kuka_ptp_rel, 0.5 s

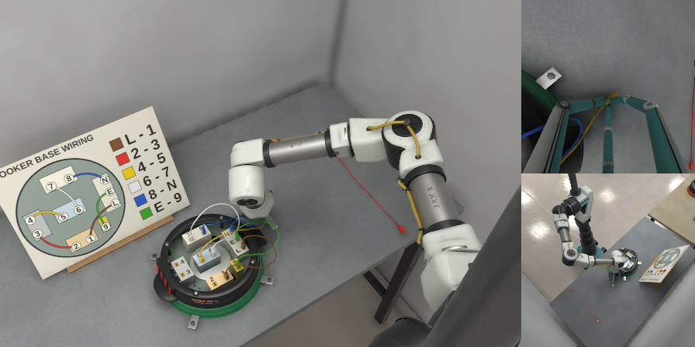R joints 94 34 -112 88 -110 79 -4, 604 -213 14, 22 -34 -91, -47 -86 20, 7, tips 0 -10 200, 9 5 199, -9 5 200. Torso joints 362. Base. Camera -43 218 1127, 54 -34 -77, -52 -85 1

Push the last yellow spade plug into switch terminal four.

PTP_REL {A1 -0.92, A2 -2.59, A3 0.17, A4 -5.32, A5 0.42, A6 3.89, A7 6.90}
GRIP(8.0)
SET_thumb({thumb_x 0.0, thumb_y -1.0, thumb_z -0.1})
